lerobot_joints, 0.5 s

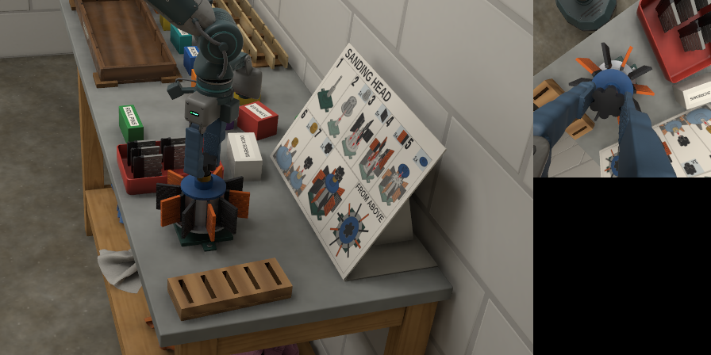R joints 3 48 84 0 49 45, 666 -31 144, -1 0 -100, 74 67 -1, 42. Torso joints 281. Camera 291 -1296 993, 30 78 -55, 95 -31 8
{"j1.pos": 2.8, "j2.pos": 47.5, "j3.pos": 83.6, "j4.pos": 0.1, "j5.pos": 49.3, "j6.pos": 44.8, "grip.pos": 46, "t1.pos": 280.6}

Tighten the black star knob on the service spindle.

{"j1.pos": 5.0, "j2.pos": 47.9, "j3.pos": 82.7, "j4.pos": -0.2, "j5.pos": 49.0, "j6.pos": 109.7, "grip.pos": 36, "t1.pos": 280.7}
